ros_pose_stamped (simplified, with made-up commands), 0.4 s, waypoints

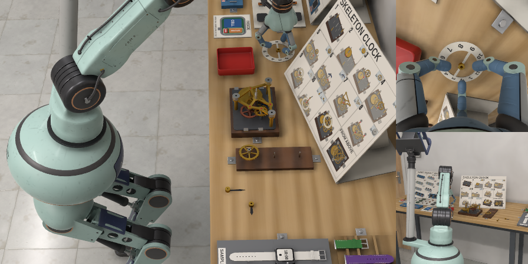R 530 258 18, 0 0 -100, 100 -2 0, 43, tips 0 -30 132, 26 14 132, -25 15 132. Base. Camera 302 -1231 1315, -2 66 -75, 100 -2 -4
pose: {position: {x: 0.5296, y: 0.2576, z: 0.0178}, orientation: {x: 0.714, y: 0.700, z: -0.002, w: 0.001}}
gripper: {position: 0.0433}
thumb: {thumb_x: 0.0000, thumb_y: -0.0302, thumb_z: 0.1319}
index: {index_x: 0.0255, index_y: 0.0143, index_z: 0.1322}
middle: {middle_x: -0.0254, middle_y: 0.0148, middle_z: 0.1320}
base: {forward: 0.0000, left: 0.0000, turn_left: 0.000}

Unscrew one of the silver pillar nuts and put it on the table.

pose: {position: {x: 0.5295, y: 0.2576, z: 0.0497}, orientation: {x: 0.761, y: 0.648, z: -0.002, w: 0.001}}
gripper: {position: 0.0452}
thumb: {thumb_x: 0.0000, thumb_y: -0.0307, thumb_z: 0.1320}
index: {index_x: 0.0269, index_y: 0.0148, index_z: 0.1321}
middle: {middle_x: -0.0265, middle_y: 0.0156, middle_z: 0.1323}
base: {forward: 0.0001, left: 0.0001, turn_left: 0.000}
